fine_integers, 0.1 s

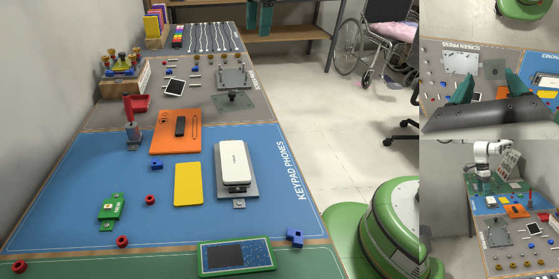R 521 -290 1017, 0 -1 -100, -31 95 -1, 69. Base. Camera 660 476 1208, 1 -79 -61, -100 1 -4
52062,-28973,101676,4904,-31029,89,6900,0,0,0

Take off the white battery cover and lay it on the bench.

53400,-23895,100558,7764,-30406,-42,6900,-3,5,3
